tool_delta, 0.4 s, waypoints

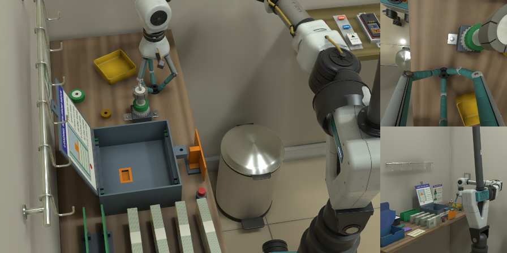R -59 1259 1203, 0 100 0, -97 0 25, 17, tips 0 -14 199, 13 8 199, -13 8 199. Base. Camera 1276, 3 77 64, 100 -4 0

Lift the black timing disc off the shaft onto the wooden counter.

R500500498501500499502t500499500i501500500m499500500 B500500500
